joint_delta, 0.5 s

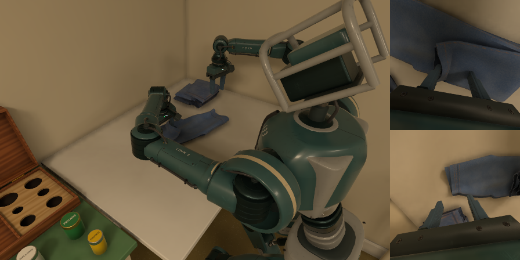R joints 115 41 -109 79 -72 91 -142, 534 -262 939, 1 1 -100, 5 100 1, 55. L joints 91 11 -95 61 -85 71 -138, 598 11 822, 14 -22 -97, 13 97 -20, 60. Torso joints 262. Base. Camera -88 558 1465, 54 -59 -60, -73 -68 1

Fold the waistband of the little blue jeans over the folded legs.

L501470501482498501513500
